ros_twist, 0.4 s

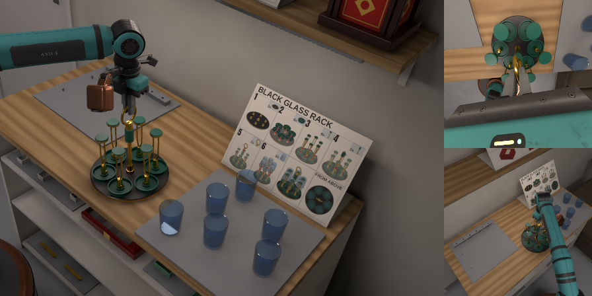R 488 -434 261, 0 -1 -100, -11 -99 1, 7. Base. Camera -449 -1083 1064, 73 27 -63, 43 -90 11

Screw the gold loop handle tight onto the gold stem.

twist: {linear: {x: 0.000, y: 0.001, z: 0.002}, angular: {x: 0.00, y: 0.00, z: -0.05}}
gripper: {position: 0.047}
cmd_vel: {linear: {x: 0.000, y: 0.000}, angular: {z: 0.000}}
